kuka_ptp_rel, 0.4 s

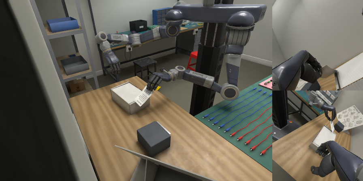R joints 55 75 -61 58 89 -108 -84, 494 -388 157, -7 -17 -98, 3 98 -17, 47, tips 15 15 124, 21 78 126, 4 78 126, -13 78 122, -28 79 109. L joints 23 22 -88 100 114 62 -100, 506 -46 151, 82 -9 -56, -56 6 -83, 0, tips 16 -34 123, 21 -46 124, 4 -48 124, -13 -47 122, -28 -49 109. Torso joints 541. Base. Camera 1056 512 637, -53 -65 -54, -74 67 -7

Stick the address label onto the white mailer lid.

R: PTP_REL {A1 -3.17, A2 1.63, A3 -3.12, A4 -3.51, A5 2.32, A6 3.47, A7 0.77}
R: GRIP(26.2)
R: SET_thumb({thumb_x 0.5, thumb_y 3.8, thumb_z -0.4})
R: SET_index({index_x 0.0, index_y -4.4, index_z -0.4})
R: SET_middle({middle_x 0.0, middle_y -3.6, middle_z -0.4})
R: SET_ring({ring_x 0.0, ring_y -4.4, ring_z 0.0})
R: SET_little({little_x -0.1, little_y -4.1, little_z 0.1})
L: PTP_REL {A1 -5.54, A2 3.36, A3 5.74, A4 2.09, A5 5.28, A6 2.01, A7 -4.62}
L: SET_thumb({thumb_x -0.1, thumb_y -2.4, thumb_z 0.1})
L: SET_index({index_x -0.3, index_y 2.0, index_z -1.0})
L: SET_middle({middle_x 0.9, middle_y 1.5, middle_z 0.2})
